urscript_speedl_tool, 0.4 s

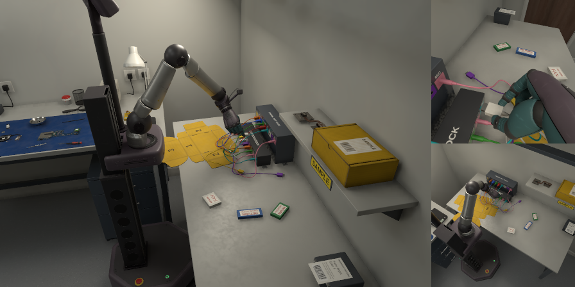R 109 811 1393, 48 88 0, 5 -2 -100, 7, tips 16 31 125, 15 62 126, 6 45 64, -10 42 57, -22 42 52. Base. Camera 1819, -2 53 85, 100 4 0

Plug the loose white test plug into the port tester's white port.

speedl(in_tool([0.117, -0.045, 0.109, 0.06, 0.01, -0.18]), a=5)
rq_move(255)
set_thumb([0.003, 0.012, -0.004])
set_index([0.003, -0.012, -0.005])
set_middle([0.000, 0.000, -0.005])
set_ring([0.000, 0.002, -0.006])
set_little([0.000, 0.000, 0.000])
set_base([0.000, 0.000, 0.000])
